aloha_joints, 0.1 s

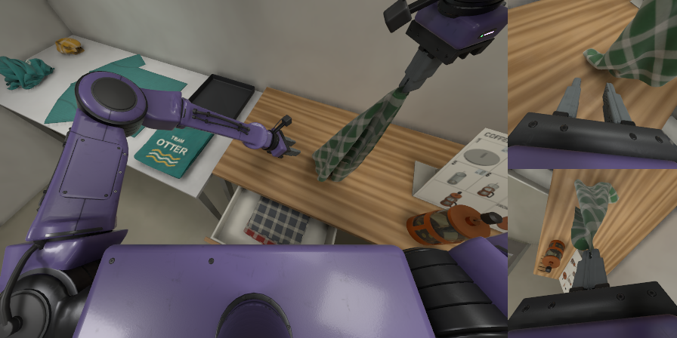R joints 155 54 57 104 59 145 -121, 421 -310 1307, 5 -23 -97, 97 23 0, 2. L joints 107 5 49 93 -26 1 136, 498 -156 974, 22 -75 -62, -96 -28 0, 38. Torso joints 823. Base. Head 0 62. Camera 115 0 1521, 47 0 -88, 0 -100 0
[1.865, 0.092, 0.849, 1.621, -0.459, 0.016, 2.366, 0.40, 2.713, 0.944, 0.997, 1.807, 1.027, 2.531, -2.115, 0.02, 0.823, 0.000, 0.000, 0.000, 0.001, 1.083]

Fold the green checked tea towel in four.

[1.866, 0.091, 0.848, 1.622, -0.459, 0.017, 2.366, 0.40, 2.710, 0.956, 1.032, 1.754, 1.069, 2.545, -2.085, 0.01, 0.823, 0.000, 0.000, 0.000, 0.001, 1.082]
